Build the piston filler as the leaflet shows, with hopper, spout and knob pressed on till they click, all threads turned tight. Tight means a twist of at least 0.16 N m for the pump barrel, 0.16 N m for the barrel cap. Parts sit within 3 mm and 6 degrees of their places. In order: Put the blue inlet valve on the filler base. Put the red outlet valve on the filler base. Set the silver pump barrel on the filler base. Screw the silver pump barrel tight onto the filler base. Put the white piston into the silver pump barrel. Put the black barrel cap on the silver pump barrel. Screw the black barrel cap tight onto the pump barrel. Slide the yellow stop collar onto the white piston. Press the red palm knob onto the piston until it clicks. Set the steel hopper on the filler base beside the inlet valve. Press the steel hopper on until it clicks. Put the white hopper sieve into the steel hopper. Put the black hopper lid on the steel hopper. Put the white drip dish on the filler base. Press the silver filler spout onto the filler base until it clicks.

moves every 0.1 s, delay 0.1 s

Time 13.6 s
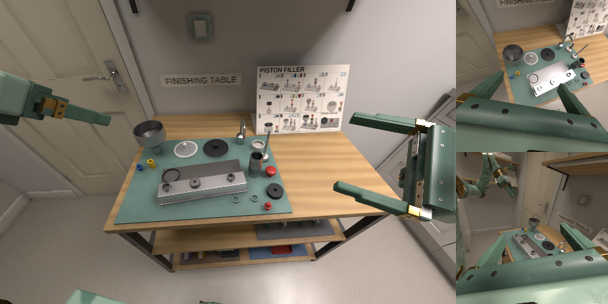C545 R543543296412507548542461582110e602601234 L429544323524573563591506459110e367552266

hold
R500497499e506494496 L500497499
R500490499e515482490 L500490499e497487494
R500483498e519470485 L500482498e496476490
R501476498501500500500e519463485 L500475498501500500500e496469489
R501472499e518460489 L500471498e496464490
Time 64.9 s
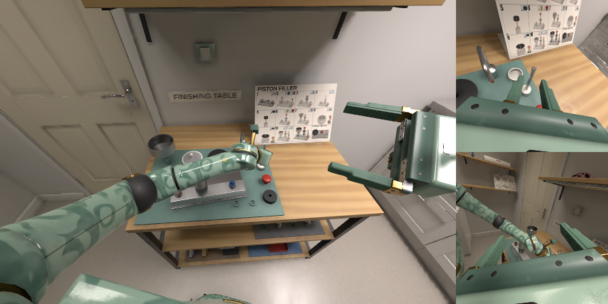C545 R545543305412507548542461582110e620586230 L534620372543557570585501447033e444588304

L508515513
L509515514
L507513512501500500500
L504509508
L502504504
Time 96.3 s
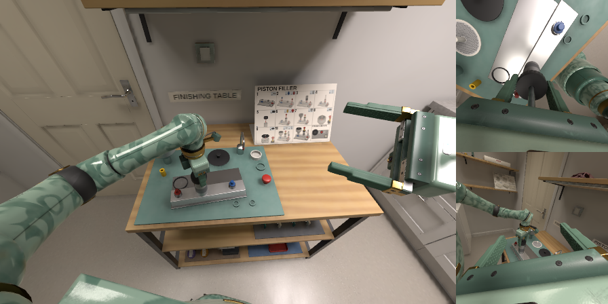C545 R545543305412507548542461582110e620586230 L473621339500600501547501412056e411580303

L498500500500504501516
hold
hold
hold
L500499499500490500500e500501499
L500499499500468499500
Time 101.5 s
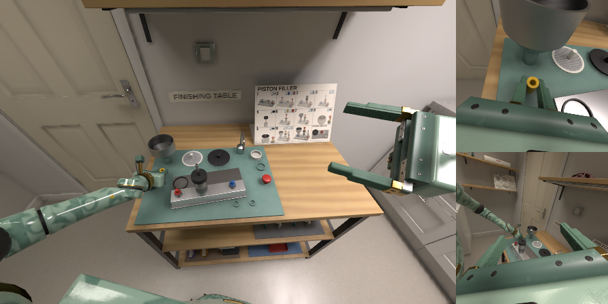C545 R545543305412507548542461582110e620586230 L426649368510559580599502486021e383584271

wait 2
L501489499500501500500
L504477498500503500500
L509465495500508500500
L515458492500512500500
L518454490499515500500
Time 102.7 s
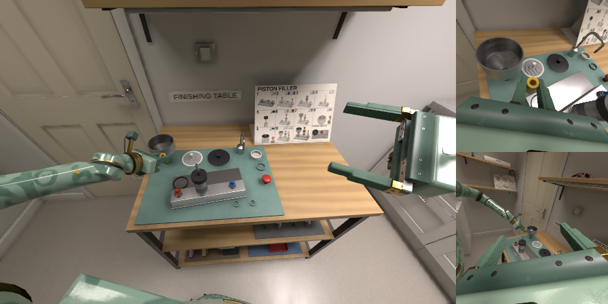C545 R545543305412507548542461582110e620586230 L438616361535560572589501455021e371559273

L533461481500516500500
L536466478500516500500
L540473476500516500500
L543480474500516499500
L543488474500515499500
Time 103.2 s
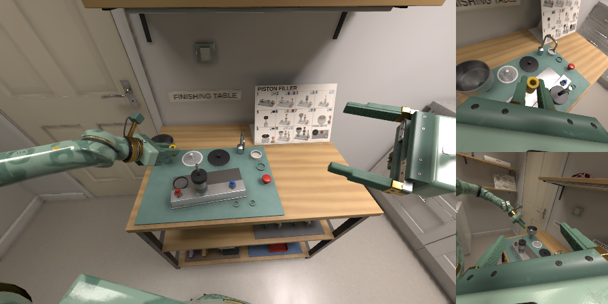C545 R545543305412507548542461582110e620586230 L456598351554560559573502432021e370552275

L540495475499513500500
L531499480500510500500e510515511
L522501486500507500500
L511501493500504500500
hold
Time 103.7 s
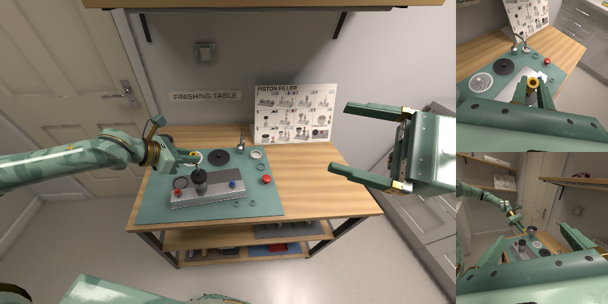C545 R545543305412507548542461582110e620586230 L475595340565560546557501418021e375558281

hold
L499501500500500499500
L498503501
L498504501
L499505500
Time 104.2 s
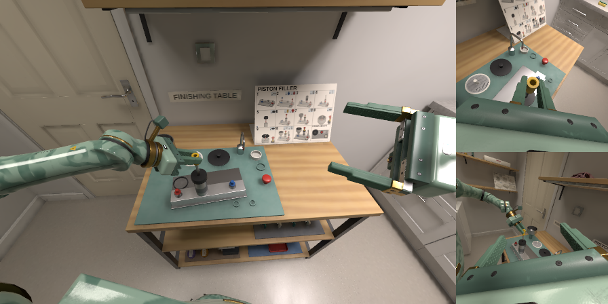C545 R545543305412507548542461582110e620586230 L475596339566560545556501417021e375558281

L500506500
L500507500
L500507500
L500507500
hold
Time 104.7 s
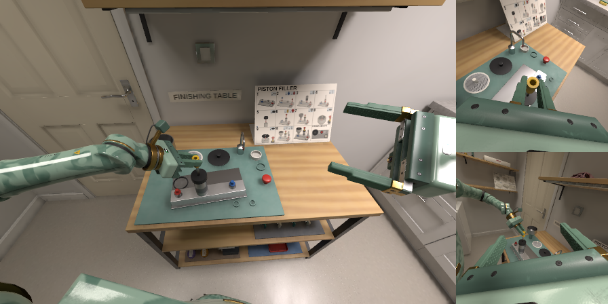C545 R545543305412507548542461582110e620586230 L475599340566560545556501417021e375560281

hold
hold
hold
L500509499
L499518500
L499521500
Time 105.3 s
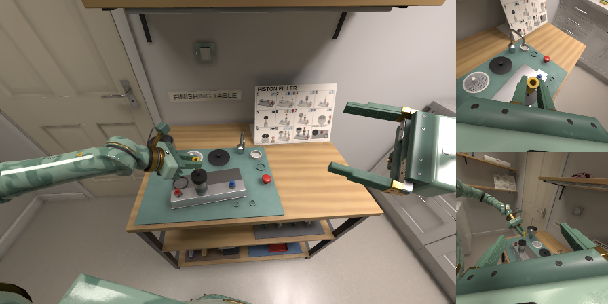C545 R545543305412507548542461582110e620586230 L475602340566560545556501417021e375561281

L499520500
L500516500
L500511500500500500516
L500506499
hold
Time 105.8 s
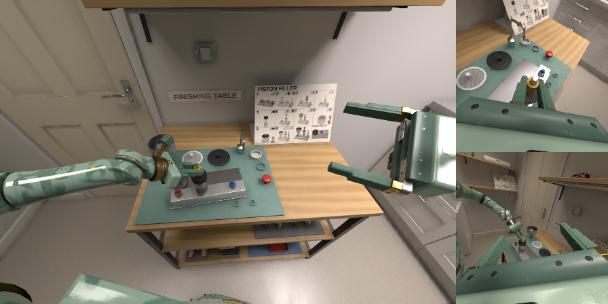C545 R545543305412507548542461582110e620586230 L475611340566560545556501417029e376565280

hold
hold
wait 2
L494490496
L489480491
L494473490500499500500
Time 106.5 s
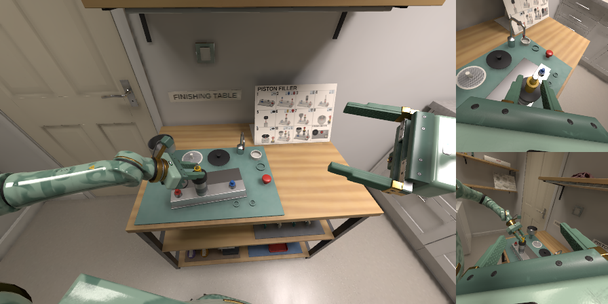C546 R545543305412507548542461582110e620586230 L474610339566560545556501417037e375563280

L505471493500498500500
L525476501500496500500
L543484508500494500500
L552492512500492500500
L553499512500492500500
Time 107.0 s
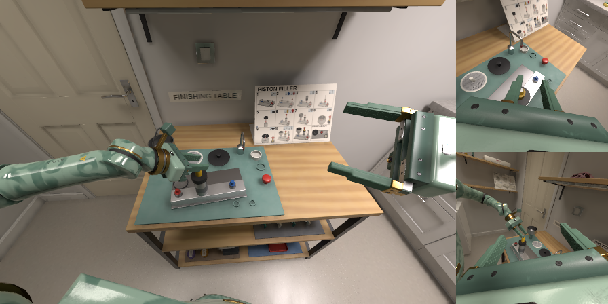C545 R545543305412507548542461582110e620586230 L482598338563560549561501421037e380565285

L552507511500493500500
L551514511500493500507
L548523511501492500500
L545529510501492499507e553533502
L541535508500492500500e549531496
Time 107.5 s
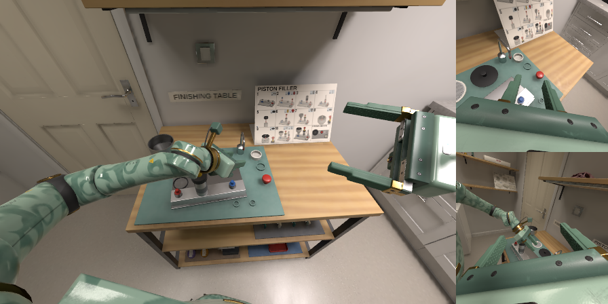C545 R545543305413507548542461582110e620586230 L509603345556559558571501430044e408583299

L537539507500493500505
L533543507501493500500
L530546507501493500505
L526546505500493500500
L522544504500493500500
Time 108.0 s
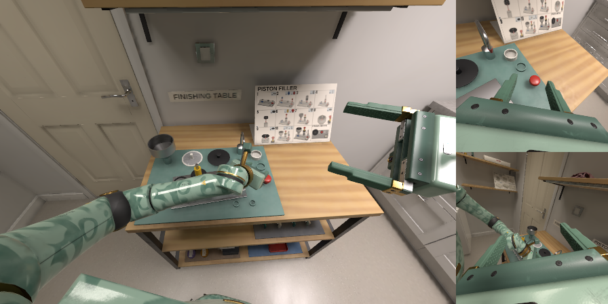C545 R545543305413507548542461582110e620586230 L529623349548559565580501440059e432596296

L516536503500495500500
L510526501500497500500
L504514500
hold
hold
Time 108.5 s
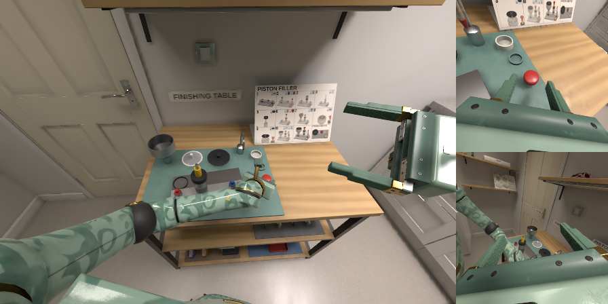C545 R545543305412507548542461582110e620586230 L536639351542559569585501447059e444600292

hold
L503505504
L506511509
L508515512501499500500
L508516513
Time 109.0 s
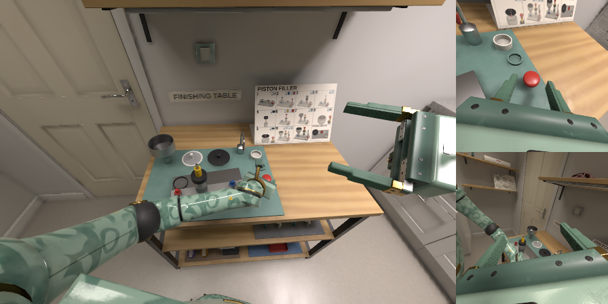C545 R545543305412507548542461582110e620586230 L538642354542559569585501447059e446599292

L507513511
L505509508
L503504504
L501501501
hold
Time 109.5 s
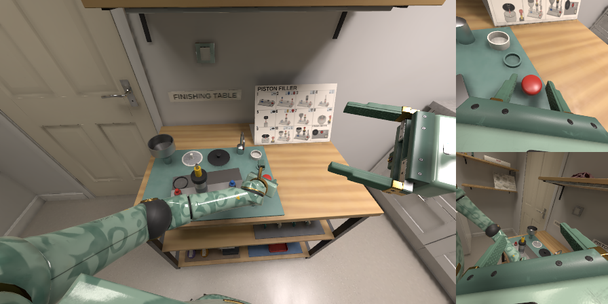C545 R545543305412507548542461582110e620586230 L541648358542558569585501447059e453598293

L499500500500500500460
L499500500500500500460
L500500500500500500460
L500500500500500500490
L500500500500500500490
L500500500500500500490
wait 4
L498489499500501500500
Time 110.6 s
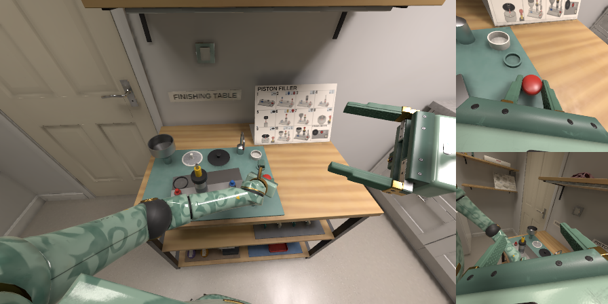C545 R545543305412507548542461582110e620586230 L541648358542558569585501447038e453598293

L495477498500502500500
L489465496500504500500
L484457495500505500500
L481453494500506500500
L479452493500507500500
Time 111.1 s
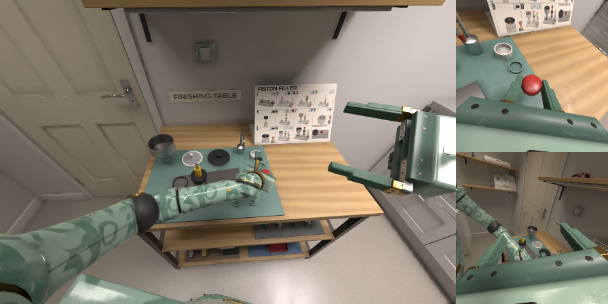C545 R545543305412507548542461582110e620586230 L537635357545558567582502443038e444596296

L476453492500507500500
L473455492500507500500
L470457491500507500500e462483507
L467460490500507500500
L464463489500507500500
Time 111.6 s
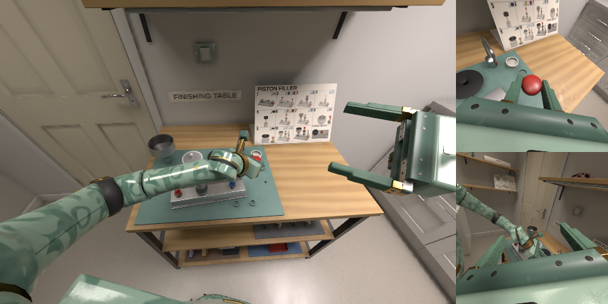C545 R545543305412507548542461582110e620586230 L523611352553559561575501434038e424588302

L461467489500507500500
L458472488500507500500
L455477487500507500500
L452483486500507500500
L451488486499507500500
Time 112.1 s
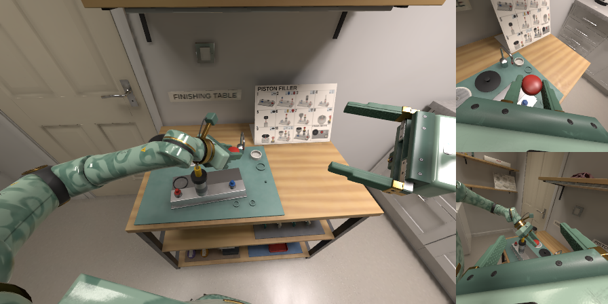C545 R545543305412507548542461582110e620586230 L502595346560558554566502425038e399574299

L453494487500507500500
L456497488500506500500
L466500491500505500500
L477500494
L488500497
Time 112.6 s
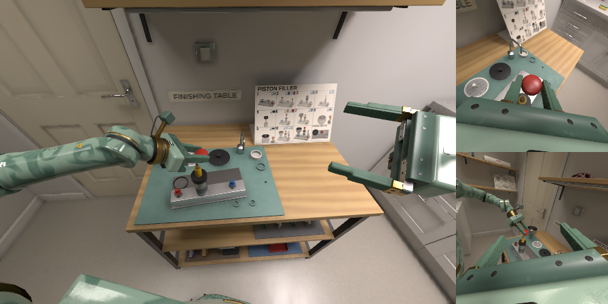C545 R545543305412507548542461582110e620586230 L479592340566559547557502418038e377559284

L496500499500501500500
hold
hold
L499503500499500499500
L498506501
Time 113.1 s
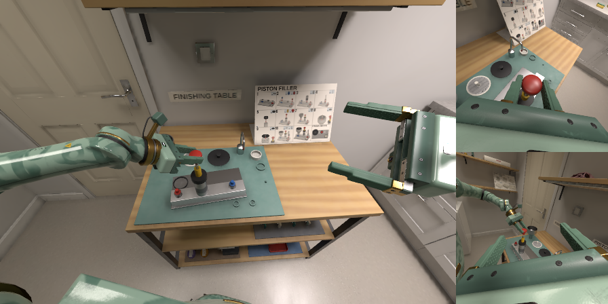C545 R545543305412507548542461582110e620586230 L476592339566559546556502417038e374556282

L497508502
L499507501
L500508500
L500508500
L499508500
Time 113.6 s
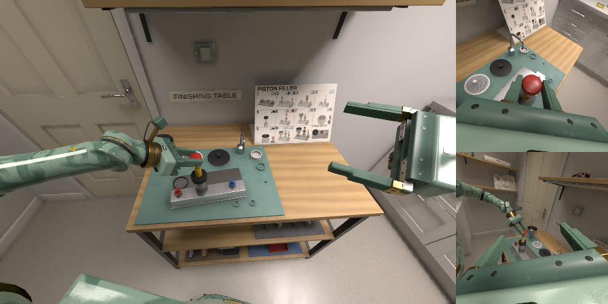C545 R545543305412507548542461582110e620586230 L475596340567559545556501417038e374557281

L499508500
L500508499
L500507499
L500504500
hold
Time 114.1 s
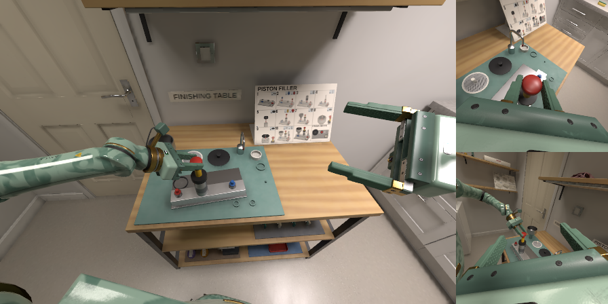C545 R545543305412507548542461582110e620586230 L475600340567558546556501417038e375559281

hold
hold
L500506500
L500509500
L499512500
L499514501
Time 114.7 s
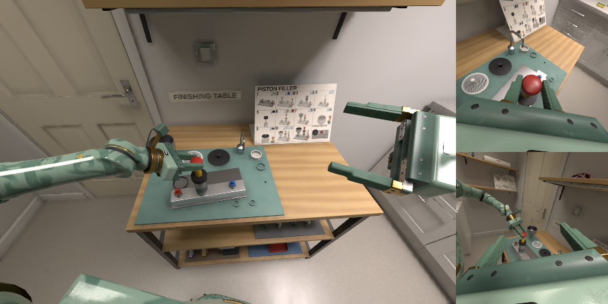C545 R545543305412507548542461582110e620586231 L475601340568557546556501417038e375559281

hold
hold
L499508501
L499503500
L500502500
